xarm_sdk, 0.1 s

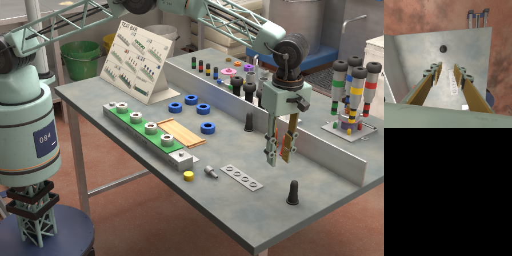R 1071 -26 148, -2 0 -100, -67 -74 1, 42. Base. Camera 1355 -1316 939, -36 80 -47, 91 41 0
arm.set_servo_cartesian([1071.0, -25.9, 147.8, 179.4, 0.9, -42.1])
arm.set_gripper_position(202)
base.move(0.0, 0.0, 0.0)

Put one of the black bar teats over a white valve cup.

arm.set_servo_cartesian([1107.4, -33.8, 138.8, 180.2, -0.4, -42.3])
